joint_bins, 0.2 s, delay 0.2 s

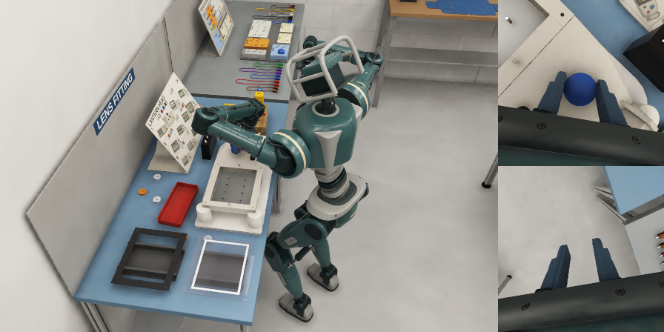R joints 107 80 -97 105 -84 99 -83, 399 -422 168, 0 0 -100, 95 31 0, 32. L joints 111 26 -110 124 89 -97 -23, 368 150 123, 22 43 -88, 89 -46 0, 41. Torso joints 380. Base. Camera -661 1185 1364, 50 -54 -68, -75 -66 -2

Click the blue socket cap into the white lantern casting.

128 128 128 128 128 128 128 73 125 127 126 127 124 130 129 71 128 128 128 128
